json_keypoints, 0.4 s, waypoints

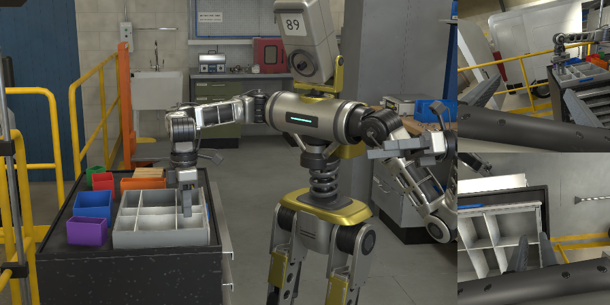R 522 -40 93, 0 4 -100, 52 85 3, 20. L 300 361 286, 75 -66 -7, -63 -66 -41, 110. Base. Camera 1313 911 586, -68 -68 -27, -71 70 0
{"right": {"points": [522.3, -44.0, 213.0, 511.4, -57.1, 92.5, 532.3, -22.6, 93.7]}, "left": {"points": [210.7, 441.0, 294.2, 259.4, 318.4, 259.1, 340.9, 404.4, 312.6]}, "base": [0.0, 0.0, 0.000]}

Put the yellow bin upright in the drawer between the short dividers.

{"right": {"points": [461.4, -136.9, 213.5, 444.5, -130.6, 93.2, 477.3, -107.4, 96.6]}, "left": {"points": [210.6, 440.5, 294.4, 259.3, 318.0, 259.3, 340.8, 404.0, 312.8]}}
